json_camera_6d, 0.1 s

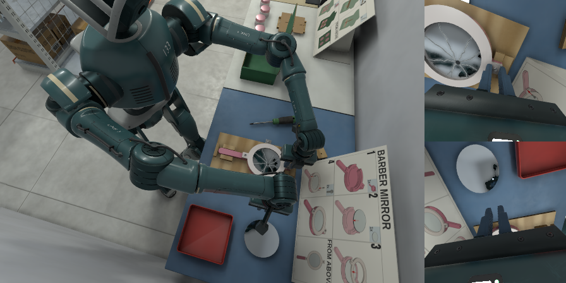R 160 207 705, -1 45 89, -96 -24 11, 12. L 296 89 864, -1 45 90, 98 17 -8, 15. Base. Camera 856, 1 -45 -89
{"right": {"position": [0.160, 0.207, 0.705], "rotation": [-0.263, 0.859, -0.439, -0.965, -0.239, 0.110], "gripper": 0.012}, "left": {"position": [0.296, 0.089, 0.864], "rotation": [0.187, -0.879, 0.439, 0.982, 0.170, -0.077], "gripper": 0.015}, "base": [0.000, 0.000, 0.000]}

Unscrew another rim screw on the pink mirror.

{"right": {"position": [0.160, 0.207, 0.705], "rotation": [-0.263, 0.859, -0.439, -0.965, -0.239, 0.110], "gripper": 0.012}, "left": {"position": [0.296, 0.089, 0.864], "rotation": [0.653, -0.674, 0.346, 0.757, 0.588, -0.283], "gripper": 0.015}, "base": [0.000, 0.000, 0.000]}
